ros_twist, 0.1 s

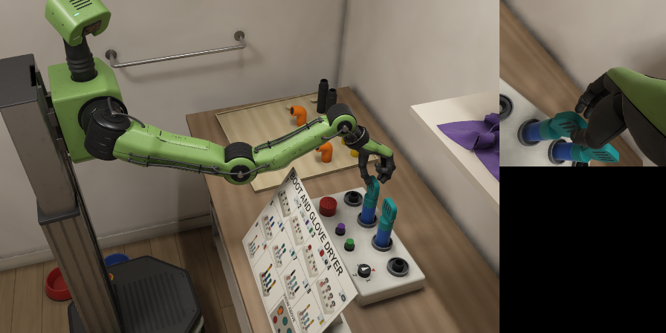R 729 -386 224, -4 -30 -95, 100 -5 -2, 25, tips 15 27 124, 24 66 125, 6 67 126, -10 40 65. Base. Camera 70 -1229 1187, 25 70 -67, 94 -35 -2

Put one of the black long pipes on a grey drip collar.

twist: {linear: {x: -0.004, y: -0.057, z: 0.128}, angular: {x: 0.00, y: -0.09, z: -0.14}}
gripper: {position: 0.025}
thumb: {thumb_x: 0.000, thumb_y: 0.000, thumb_z: 0.000}
index: {index_x: 0.000, index_y: 0.000, index_z: 0.000}
middle: {middle_x: 0.000, middle_y: 0.000, middle_z: 0.000}
ring: {ring_x: 0.000, ring_y: 0.000, ring_z: 0.000}
cmd_vel: {linear: {x: 0.000, y: 0.000}, angular: {z: 0.00}}
